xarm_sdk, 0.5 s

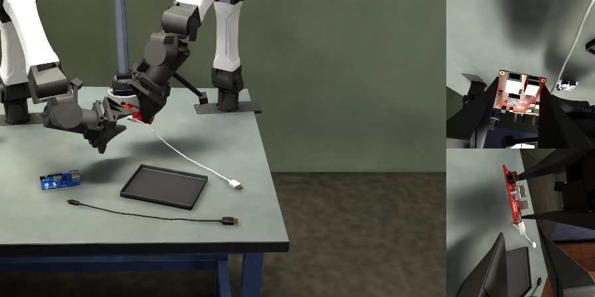R 318 -21 960, -17 92 -35, 10 37 92, 44. L 280 38 953, -15 -59 -80, 98 -20 -3, 55. Camera 1568 -91 1586, -84 21 -49, 22 97 5
right.set_servo_cartesian([317.7, -20.6, 960.4, 110.6, -9.1, -172.8])
right.set_gripper_position(499)
left.set_servo_cartesian([280.1, 38.0, 953.3, -177.5, 37.2, 79.7])
left.set_gripper_position(621)

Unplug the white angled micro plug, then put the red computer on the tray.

right.set_servo_cartesian([314.1, -10.1, 957.7, 110.1, -9.2, -172.3])
right.set_gripper_position(502)
left.set_servo_cartesian([280.3, 38.1, 953.2, -177.5, 37.1, 79.8])
left.set_gripper_position(508)
